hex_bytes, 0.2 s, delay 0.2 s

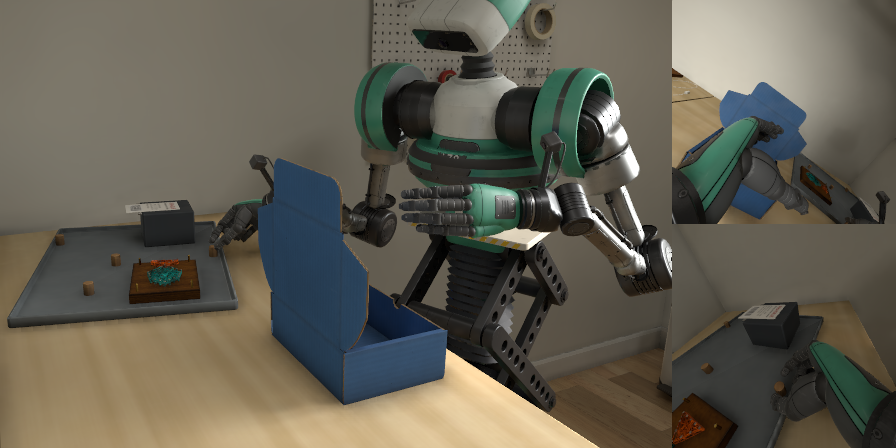R -243 389 1300, -68 68 -29, -39 0 92, 18, tips 15 24 124, 15 70 126, 6 44 74, -10 40 66, -21 39 60. L 138 219 961, -86 15 49, 51 22 83, 96, tips 15 12 123, 21 -106 124, 4 -106 125, -13 -107 122, -28 -104 102. Base. Camera 430, 0 26 97, 100 -1 0

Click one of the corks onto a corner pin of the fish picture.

7F27FE812800800800FFF80D82C7E88107CA7DD8018007E58018007E67FC8007E5800800800800800800000800800800800800800800800800800800800800800800800800800
